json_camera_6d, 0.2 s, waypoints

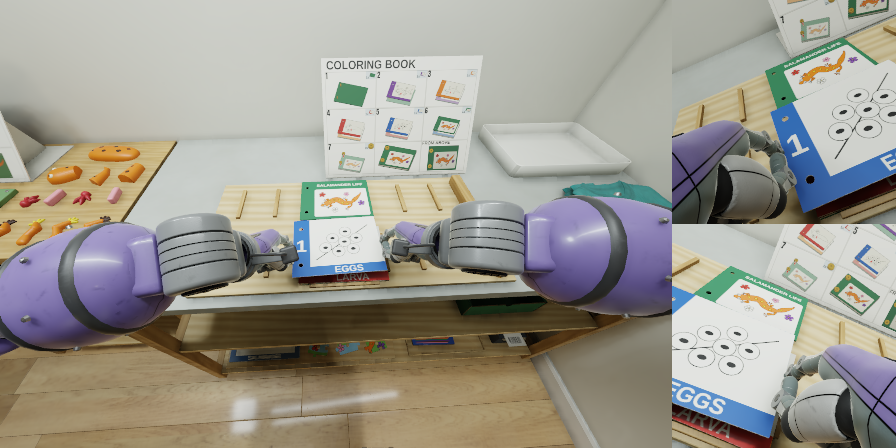R 108 82 463, -19 72 67, 3 -68 73, 0, tips 33 78 95, 29 112 121, 5 40 64, -10 38 59. L -96 95 451, 21 70 68, 15 66 -73, 0, tips 33 -78 95, 29 -110 121, 5 -40 64, -10 -38 59. Base. Head -3 49. Camera 459, 0 -65 -76
{"right": {"position": [0.108, 0.082, 0.463], "rotation": [-0.980, -0.165, -0.109, 0.033, -0.678, 0.735], "gripper": 0.000, "thumb": [0.033, 0.078, 0.095], "index": [0.029, 0.112, 0.121], "middle": [0.005, 0.040, 0.064], "ring": [-0.010, 0.038, 0.059]}, "left": {"position": [-0.096, 0.095, 0.451], "rotation": [0.966, -0.257, -0.033, 0.151, 0.662, -0.734], "gripper": 0.000, "thumb": [0.033, -0.078, 0.095], "index": [0.029, -0.110, 0.121], "middle": [0.005, -0.040, 0.064], "ring": [-0.010, -0.038, 0.059]}, "base": [0.000, 0.000, 0.000], "head": [-0.060, 0.862]}

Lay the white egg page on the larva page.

{"right": {"position": [0.116, 0.086, 0.467], "rotation": [-0.980, -0.155, -0.122, 0.016, -0.678, 0.735], "gripper": 0.000, "thumb": [0.033, 0.078, 0.094], "index": [0.033, 0.111, 0.120], "middle": [0.005, 0.040, 0.064], "ring": [-0.010, 0.038, 0.058]}, "left": {"position": [-0.083, 0.099, 0.456], "rotation": [0.968, -0.247, -0.046, 0.135, 0.664, -0.735], "gripper": 0.000, "thumb": [0.032, -0.078, 0.095], "index": [0.033, -0.109, 0.121], "middle": [0.005, -0.040, 0.064], "ring": [-0.010, -0.038, 0.059]}, "base": [0.000, 0.000, 0.000], "head": [-0.062, 0.862]}
